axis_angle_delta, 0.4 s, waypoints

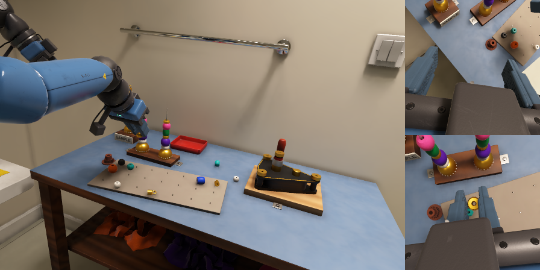R 492 -127 134, 64 4 -76, 5 -100 0, 19. L 464 120 239, 45 -45 -77, -70 -71 0, 94. Camera -67 -547 399, 86 35 -36, 41 -91 10

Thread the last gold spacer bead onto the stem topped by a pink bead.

right position: 10.3 6.7 8.0; rotation: 0.82 -0.26 0.51 0.1; gripper: 0.0
left position: 0.0 0.0 0.0
